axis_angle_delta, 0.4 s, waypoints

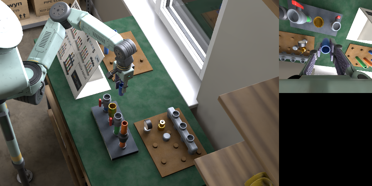R 620 -75 966, 0 1 -100, -19 98 1, 24. Base. Camera 121 -1113 2431, 30 53 -79, 91 -40 8

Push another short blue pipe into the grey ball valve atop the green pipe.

position: -4.3 -8.2 2.6; rotation: -0.04 0.01 -1.00 9.5; gripper: 0.0
base: 0.0 0.0 0.0
